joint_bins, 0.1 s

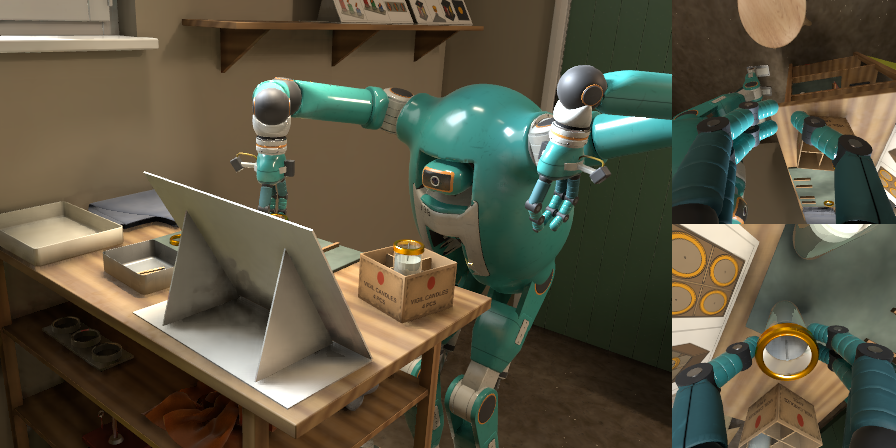R joints 114 44 -75 75 -83 94 16, 577 -85 135, 0 -1 -100, -76 -64 0, 45, tips 0 -30 145, 12 30 146, -12 34 146. L joints 97 120 -60 123 -54 93 27, 320 370 216, -7 -16 -98, 99 -9 -6, 12, tips 0 16 146, 12 -14 146, -12 -14 146. Torso joints 418. Base. Camera 1279 912 546, -63 -71 -32, -76 65 4

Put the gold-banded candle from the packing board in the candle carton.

129 128 128 128 129 129 128 61 128 128 128 128 128 128 128 128 128 128 128 128 128 128 128 128 24 128 128 128 128 128 128 128 128 128 128 128 128 128
